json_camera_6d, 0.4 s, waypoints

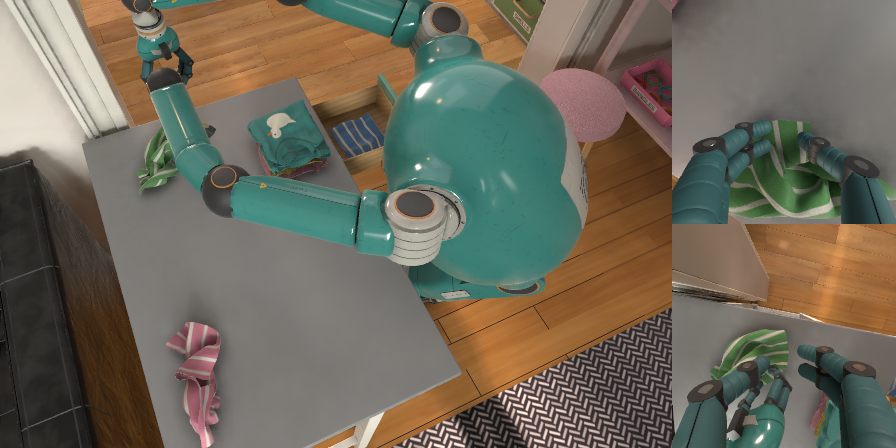R -378 -329 1214, -1 48 88, 78 -54 30, 30, tips 0 -24 145, 12 23 147, -12 23 146. L -345 -166 1266, -1 48 88, -35 82 -45, 28, tips 0 23 145, 12 -22 146, -12 -22 147. Base. Camera 1740, 2 -50 -87
{"right": {"position": [-0.378, -0.329, 1.214], "rotation": [-0.620, -0.691, 0.371, 0.784, -0.543, 0.299], "gripper": 0.030, "thumb": [0.000, -0.024, 0.145], "index": [0.012, 0.023, 0.147], "middle": [-0.012, 0.023, 0.146]}, "left": {"position": [-0.345, -0.166, 1.266], "rotation": [0.936, 0.315, -0.157, -0.352, 0.820, -0.451], "gripper": 0.028, "thumb": [0.000, 0.023, 0.145], "index": [0.012, -0.022, 0.146], "middle": [-0.012, -0.022, 0.147]}, "base": [0.000, 0.000, 0.000]}

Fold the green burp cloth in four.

{"right": {"position": [-0.378, -0.329, 1.215], "rotation": [-0.620, -0.691, 0.371, 0.785, -0.544, 0.298], "gripper": 0.029, "thumb": [0.000, -0.024, 0.145], "index": [0.012, 0.023, 0.146], "middle": [-0.012, 0.023, 0.146]}, "left": {"position": [-0.344, -0.166, 1.270], "rotation": [0.936, 0.314, -0.159, -0.352, 0.821, -0.450], "gripper": 0.017, "thumb": [0.000, 0.017, 0.145], "index": [0.012, -0.017, 0.147], "middle": [-0.012, -0.017, 0.147]}, "base": [0.000, 0.000, 0.000]}
